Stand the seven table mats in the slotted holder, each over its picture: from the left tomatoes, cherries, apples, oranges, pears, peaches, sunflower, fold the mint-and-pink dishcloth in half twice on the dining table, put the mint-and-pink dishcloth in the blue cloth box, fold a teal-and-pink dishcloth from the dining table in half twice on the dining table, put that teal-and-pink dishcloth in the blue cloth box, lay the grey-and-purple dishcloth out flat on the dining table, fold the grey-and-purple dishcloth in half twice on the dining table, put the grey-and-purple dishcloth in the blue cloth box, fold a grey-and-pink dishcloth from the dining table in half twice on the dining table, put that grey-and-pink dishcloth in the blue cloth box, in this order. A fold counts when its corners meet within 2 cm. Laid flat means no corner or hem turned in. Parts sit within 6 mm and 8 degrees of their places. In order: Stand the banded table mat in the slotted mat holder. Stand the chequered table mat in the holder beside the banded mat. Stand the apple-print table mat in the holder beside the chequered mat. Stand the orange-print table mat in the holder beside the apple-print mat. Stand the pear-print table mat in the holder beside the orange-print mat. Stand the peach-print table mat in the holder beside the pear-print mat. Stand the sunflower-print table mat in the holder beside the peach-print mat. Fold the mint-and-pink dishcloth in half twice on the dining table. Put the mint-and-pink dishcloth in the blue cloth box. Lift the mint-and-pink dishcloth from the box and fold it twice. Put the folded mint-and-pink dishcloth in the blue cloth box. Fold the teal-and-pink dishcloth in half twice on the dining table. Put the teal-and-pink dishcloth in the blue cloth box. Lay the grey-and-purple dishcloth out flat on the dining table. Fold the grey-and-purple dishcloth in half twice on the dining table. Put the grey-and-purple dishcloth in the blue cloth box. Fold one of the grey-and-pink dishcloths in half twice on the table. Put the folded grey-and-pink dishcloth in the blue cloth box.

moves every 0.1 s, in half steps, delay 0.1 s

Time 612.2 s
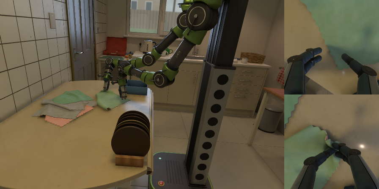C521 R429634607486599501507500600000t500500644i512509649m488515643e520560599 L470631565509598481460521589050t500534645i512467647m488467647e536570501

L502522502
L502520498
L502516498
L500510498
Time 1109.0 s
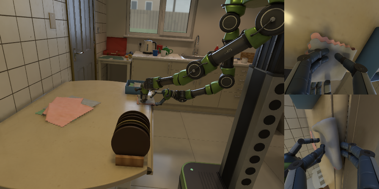C521 R532638576412547497547588501045t500469645i512530646m488530646e654580546 L509635572487592538471460587013t500516645i512486647m488486646e581552486

L520498498m500497501
L520498498m500497501
L518498498
L516500498i500498501
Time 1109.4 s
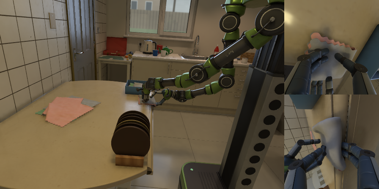C521 R532638576412547497547588501045t500469645i512531646m488530646e654580546 L512635572487592538470460587014t500516645i512485647m488485646e585556484

L512500497
hold
Lm500498501
hold
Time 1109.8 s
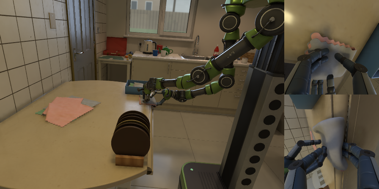C521 R532638576412547497547588501045t500469645i512531646m488530646e654580546 L513635572487592538470460587013t500516645i512485647m488485646e586558483

hold
R502496498 Li500497500
R502494498
R504488498
R504484498
R504482498500500498500
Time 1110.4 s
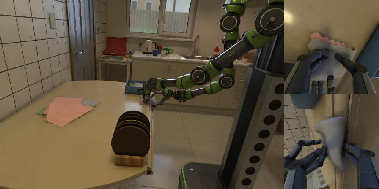C521 R532637576412547497547588501045t500469645i512531646m488530646e655580546 L513635572487592538470460587014t500516645i512485646m488485646e586558483

R504482498
R504482498500500496500 Li500497501
R502482498500500496500
R500482498500500496500
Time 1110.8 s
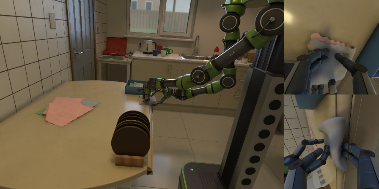C521 R532634576413549497549587501045t500469645i512531646m488530646e657579545 L514635572487592538470460587014t500516645i512485646m488485646e586558483

R500482498500500496500
R500484498500500496500 Li500497502m500497502
R500488498
hold
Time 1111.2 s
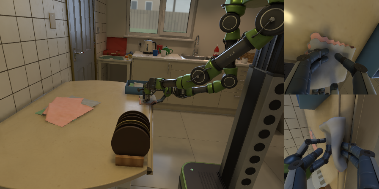C521 R532632576414551497551586501045t500469645i512531646m488530646e659579544 L513635572487592538470460587014t500516645i512485647m488485647e586558483

hold
hold
R504500498500500498500t500504500i500496500m500496500 Li500498501
R506504499500500496500 Lm500497500
R508506499t500504500i500496500m500496500
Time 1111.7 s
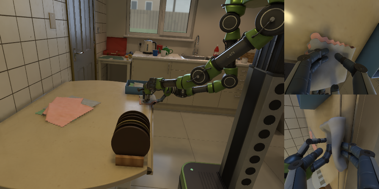C521 R532631576415552497552585501041t500471645i512529646m488529646e659579544 L513635572487592538470460587014t500516645i512485647m488485647e586558483

R508506499t500504500i500496500m500496500 Li500498500
R508508499t500504500i500496500m500496500
R508508499t500504500i500496500m500496500 Li500497500
R508508499t500504500i500496500m500496500
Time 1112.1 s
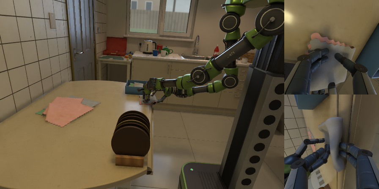C521 R534633576415553497553585501031t500476645i512524646m488524646e659579544 L513635572487592538470460587014t500516645i512485646m488485646e586558483

R508508499t500504500i500496500m500496500
R506508499t500504500i500496500m500496500
R506506499t500504500i500496500m500496500
R504504498t500504500i500496500m500496500
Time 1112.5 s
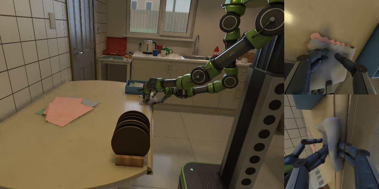C521 R535635576415553497553585501023t500480645i512520646m488520646e659579543 L514635572487592538470460587014t500516645i512485646m488485646e586558483

Rt500504500i500496500m500496500
Rt500504500i500496500m500496500
Rt500504500i500496500m500496500 Li500498501m500498501
Rt500504500i500496500m500496500
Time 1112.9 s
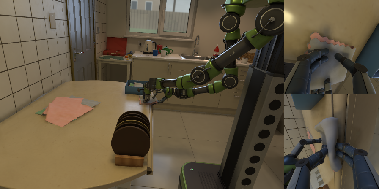C521 R535635576415553497553585501014t500485645i512516646m488515646e659579543 L513635572487592538470460587014t500516645i512485646m488485646e586558483

Rt500504500i500496500m500496500
Rt500504500i500495500m500496500
Rt500505500i500495500m500496500
Rt500505500i500495500m500495500
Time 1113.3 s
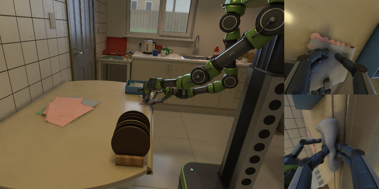C521 R535635576415553497553585501006t500488646i512512647m488512647e659579543 L514635572487592538470460587014t500516645i512485646m488485647e586558483

Rt500506500i500494500m500494500
Rt500501499i500493499m500494499 Li500497501
Ri500492499m500492499
Ri500491498m500492498 Li500497502
Ri500492499m500492499 L502494498m500497501
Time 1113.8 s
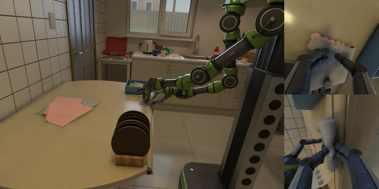C521 R535635576415553497553585501005t500486647i512507648m488508648e659579543 L513635572487592538470460587014t500516645i512485647m488485647e586558483

Rm500492499 L502490496
Rt500513495i500491496m500491496 L502480496
Rt500523489i500483491m500484491 L503470492m500498501
Rt500530484i500478487m500478487 L501458476500498500500i500499500m500499500
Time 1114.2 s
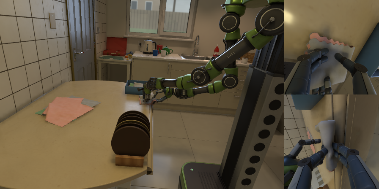C521 R535635576415553497553585501002t500486647i512505648m488505648e659579543 L514634572487592538470460587015t500516645i512483648m488483647e588559482

L502448452498494498500i500502499m500502500
Rm500480489 L503440428496490498500m500502499
L505436412494488497500i500502499
L508438402492488497500
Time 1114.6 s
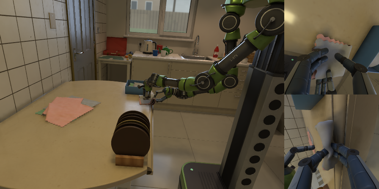C521 R535635576415553497553585501000t500488646i512504647m488505647e659579543 L514625564487592536467461586014t500516645i512484647m488484647e595567473

L510440399492488497500
R500496500500500498500 L519446397492488497500
R498490500500500496500 L528452399492488497500
R494480497501500492500 L540462400491490495500
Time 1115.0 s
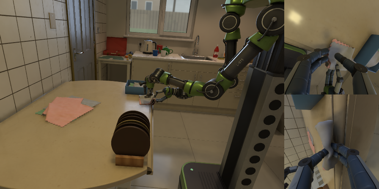C521 R535635576416554497554584501000t500488646i512504647m488505647e659579543 L516614544486594531459466585014t500516645i512485647m488485647e603574463

R492470497501500488500 L551470399491492495500
R488464497502500484500 L558478400491494495500
R486460498500500482500 L560482401491494495500
R482458498501500478500 L562482403491494493500
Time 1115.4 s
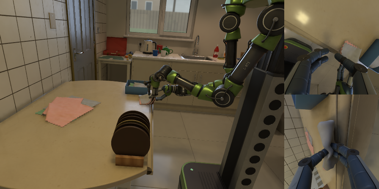C521 R533631576420560498560580502000t500488646i512504647m488505647e661578543 L524610529487596526455471584014t500516645i512485647m488485647e613578454

R478456499501500476500 L562482403489494493500
R472456501501500472500 L562482405491494495500
R468456500501500472500 L560484407491494495500
R466456500502500470500 L560484407491494495500
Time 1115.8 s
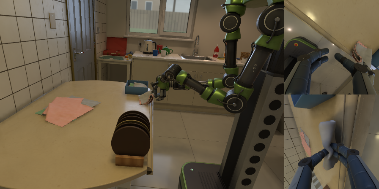C521 R529624575430571497571570503000t500488646i512504647m488505647e658579546 L534607513489597520451477584014t500516645i512485647m488485647e625581447

R466458500502500470500 L560484407491494495500
R462460501502500468500 L562484407491494495500
R462462501502500468500 L559484411491494495500
R460464501502500466500 L549486425493496495500
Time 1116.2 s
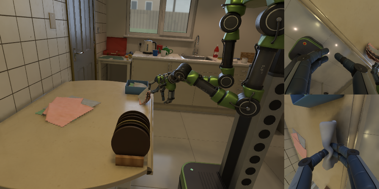C521 R523617575443582498582557504000t500488645i512504647m488505647e649581550 L545604496491598515447482583014t500516645i512485647m488485647e636581441

R460466501502500466500 L535490446495496495500
R460466501502500468500 L520494470
R464464502500500468500 L510498487
R470460500500500470500
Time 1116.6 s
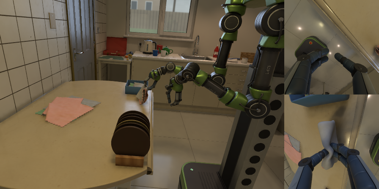C521 R515611575462593498592538505000t500489645i512504647m488505647e634581554 L550603487493599512445486582014t500516645i512485647m488485647e641581440

R474456501501500474500
R480456500501500476500
R482456498503500478500
R488464499502500482500
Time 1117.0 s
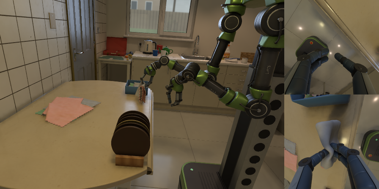C521 R511605576475597499597525505000t500489645i512505647m488505647e622579557 L550603487493599512445486582014t500516645i512485647m488485647e641581440

R490474499502500486500
R496486500
hold
R502496498
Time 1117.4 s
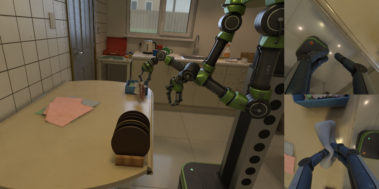C521 R510601576483598500598517505000t500489645i512505647m488506647e616578558 L550603487493599512445486582014t500516645i512485647m488485647e641581440

hold
hold
hold
hold
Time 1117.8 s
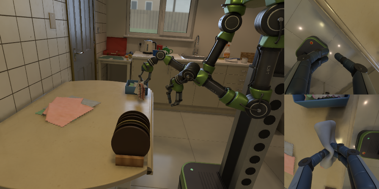C521 R510601576483598500598517505000t500489645i512505647m488506647e616578558 L550603487493599512445486582014t500516645i512485647m488485647e641581440

hold
hold
hold
hold
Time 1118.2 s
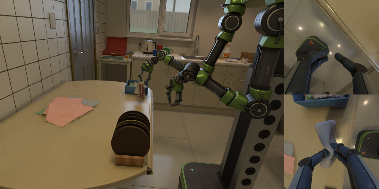C521 R510601576483598499598517505000t500489645i512505647m488506647e616578558 L550603487493599512445486582014t500516645i512485647m488485647e641581440

hold
hold
hold
hold
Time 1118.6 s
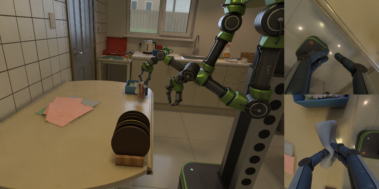C521 R510601576483598499598517505000t500489645i512505647m488506647e616578558 L550603487493599512445486582014t500516645i512485647m488485647e641581440

hold
hold
B501500500
B508498500
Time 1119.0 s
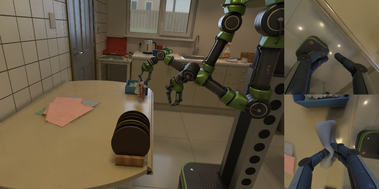C521 R510601576483598499598517505000t500489645i512505647m488506647e616578558 L550603487493599512445486582014t500516645i512485647m488485647e641581440

B521494500
B534489500
B543487500
B545486500
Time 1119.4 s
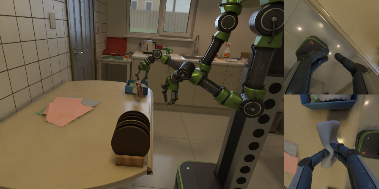C521 R498600580482598500598518505000t500489645i512505647m488506647e604578563 L539603491492599512445486582014t500516645i512485647m488485647e629581445

B541488500
B530491500
B514496500
L515494494500500502500
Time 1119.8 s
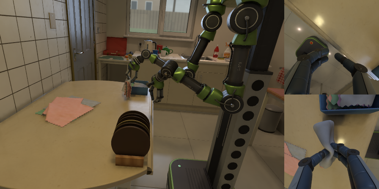C521 R484602585483599499598517505000t500489645i512505647m488506647e592578567 L524603497493599511444487582014t500516645i512485647m488485647e616581449

hold
hold
hold
hold
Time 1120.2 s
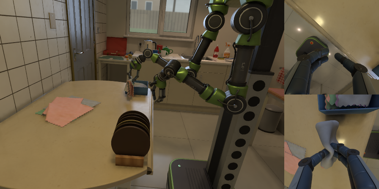C521 R486600584482598500598518505000t500489645i512505647m488506647e592578567 L527603496492599511445486582014t500516645i512485647m488485647e617581449

hold
hold
hold
hold
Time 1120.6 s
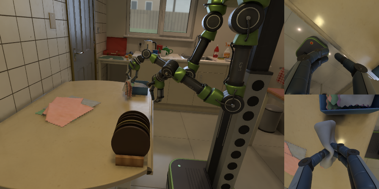C521 R485601585483598499598517505000t500489645i512505647m488506647e592578567 L526603496493599511445487582014t500516645i512485647m488485647e616581449

hold
hold
hold
R502492500
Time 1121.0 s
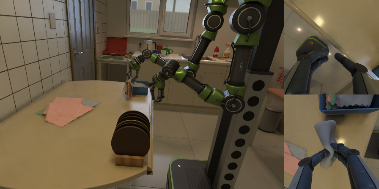C521 R485601585483598499598517505000t500489645i512505647m488506647e592578567 L526603496493599511445487582014t500516645i512485647m488485647e616581449

R502484502
R502470504
R499460508500502500500
R497444512
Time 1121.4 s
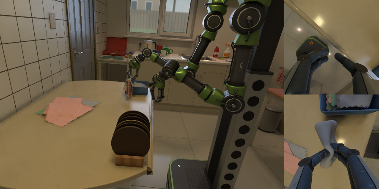C521 R485597585482598500598518505000t500489645i512505647m488506647e590577568 L526603496493599511445486582014t500516645i512485647m488485647e616581449

R494432517
R492428531500502500500
R492434545500502502500
R492452564500504504500
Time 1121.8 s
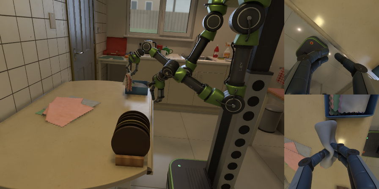C521 R484586590482598500598518503000t500489645i512505647m488506647e584575571 L526603496493599511445486582014t500516645i512485647m488485647e616581449

R491470575499504506500
R490484583499504508500
R489490587501502508500
R491494590501502508500
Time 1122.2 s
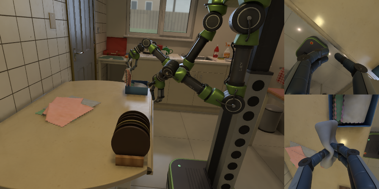C521 R482582604478598499598522501000t500489645i512505647m488506647e581573576 L526603496493599511445486582014t500516645i512485647m488485647e616581449

R491494588501502508500
R492498582501504508500
R493498574501504508500
R494502564501504508500
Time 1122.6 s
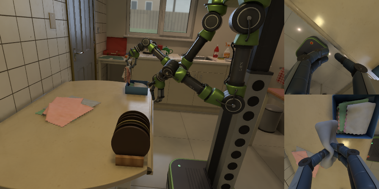C521 R480582618474596500596526500000t500489645i512505647m488506647e579571581 L526603496493599511445487582014t500516645i512485647m488485647e616581449

R496502552
R494502546501502506500
R495504542501502506500
R497508542
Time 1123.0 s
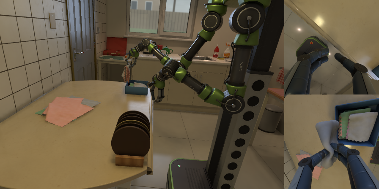C521 R479583627470596501596530499000t500489645i512505647m488506647e579570585 L526603496493599511445487582014t500516645i512485647m488485647e616581449

R497508542499504506500
R497508542499504506500
R497508540501504506500
R498510534502502504500
